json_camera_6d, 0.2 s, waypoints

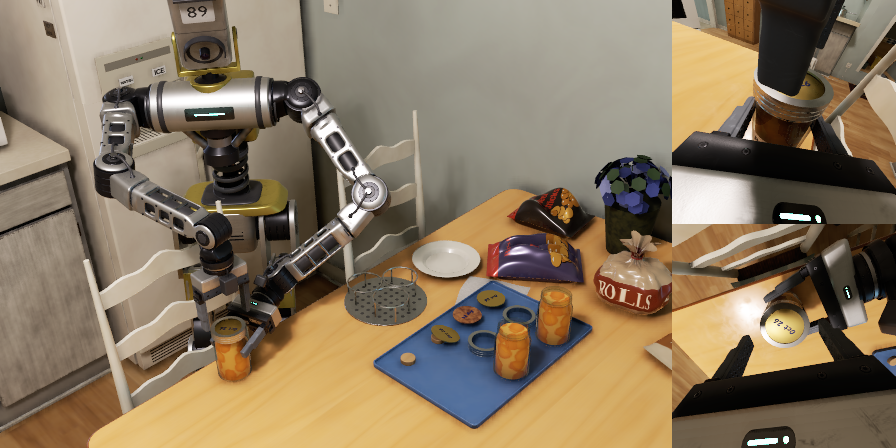R -237 195 1677, 6 87 49, 77 -35 54, 91. L -232 267 1717, -49 66 -57, -85 -22 48, 74. Base. Camera 1148, -6 -87 -50
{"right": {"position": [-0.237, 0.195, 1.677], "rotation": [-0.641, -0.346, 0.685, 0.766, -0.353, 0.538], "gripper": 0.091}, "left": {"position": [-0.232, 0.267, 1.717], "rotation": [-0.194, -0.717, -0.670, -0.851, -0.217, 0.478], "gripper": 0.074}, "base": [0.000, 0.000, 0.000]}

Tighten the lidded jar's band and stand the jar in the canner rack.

{"right": {"position": [-0.235, 0.216, 1.690], "rotation": [-0.707, -0.315, 0.634, 0.706, -0.383, 0.596], "gripper": 0.091}, "left": {"position": [-0.231, 0.267, 1.717], "rotation": [-0.196, -0.718, -0.667, -0.851, -0.213, 0.480], "gripper": 0.066}, "base": [0.000, 0.000, 0.000]}
